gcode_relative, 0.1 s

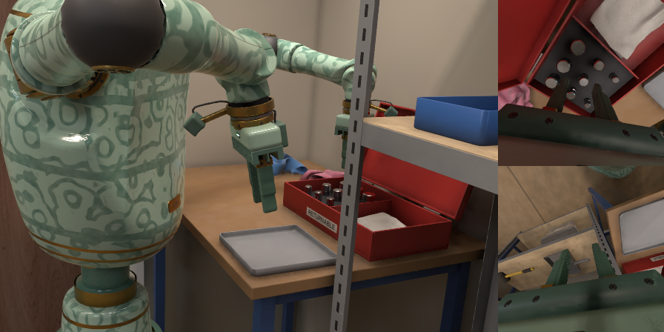R 358 -163 196, 17 10 -98, -50 87 0, 38. L 461 389 135, 0 1 -100, -43 -90 0, 40. Base. Camera 513 -934 449, -22 94 -25, 97 24 5

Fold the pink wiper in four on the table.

T2 G91 G1 X-12.2 Y12.6 Z0.8 A0.0 B-0.1 C3.3 S40.1
